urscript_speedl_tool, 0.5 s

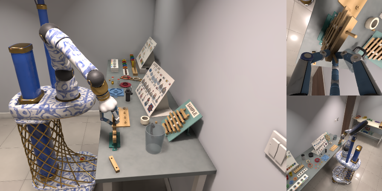R -112 548 784, 31 95 10, 94 -32 13, 11, tips 0 -21 146, 8 7 144, -6 7 143. Base. Camera 701, 2 45 89, 100 -5 0

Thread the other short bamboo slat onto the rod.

speedl(in_tool([-0.001, -0.001, 0.003, 0.00, 0.00, 0.00]), a=5)
rq_move(176)
set_thumb([0.000, -0.032, 0.008])
set_index([0.043, 0.024, 0.011])
set_middle([-0.048, 0.027, 0.011])
set_base([0.000, 0.000, 0.000])
